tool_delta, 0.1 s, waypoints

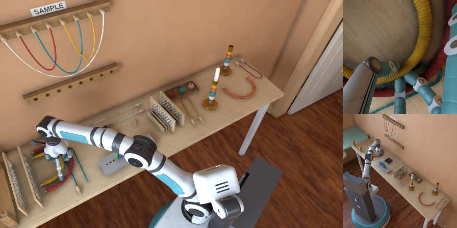R -473 1155 630, -6 100 -3, 84 7 54, 13, tips 0 -14 146, 103 -34 138, 9 12 146, -8 12 146, -101 -33 138. Base. Camera 1178, 3 78 62, 100 -4 0

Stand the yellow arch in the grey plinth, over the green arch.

R500498476500500500487t500504498i501500499m498498498r502497499l503501502 B501500500
